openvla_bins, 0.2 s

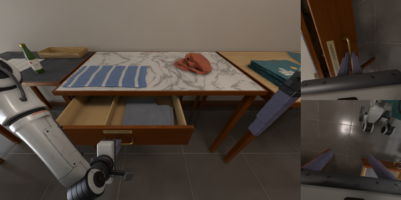R 320 69 273, 0 77 64, -100 0 0, 128. L -145 200 526, 0 -1 100, 0 100 1, 10. Base. Head 0 40. Camera 541, 0 -77 -64

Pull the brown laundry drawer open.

128 128 128 128 128 128 255 128 131 125 128 128 128 0 128 128 128 128 128
